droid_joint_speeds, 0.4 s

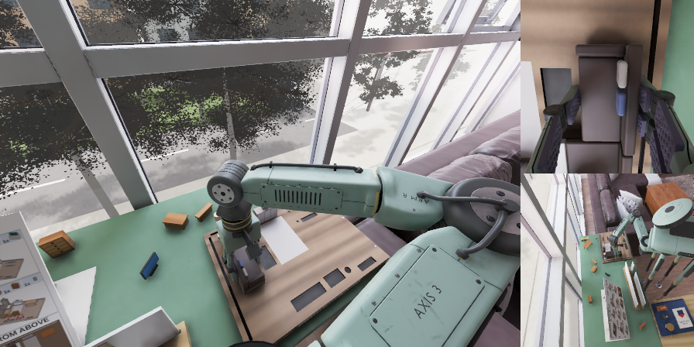R joints 67 108 -80 139 115 -89 46, 503 14 49, -12 -6 -99, -43 90 0, 55. Torso joints 568. Base. Head -4 37. Camera 243 -6 532, 80 -6 -60, -7 -100 0

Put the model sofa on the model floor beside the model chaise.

[0.00, -0.01, -0.03, 0.01, -0.02, 0.01, 0.00, 0.63, 0.000, 0.000, 0.000, 0.000, 0.00, 0.00]
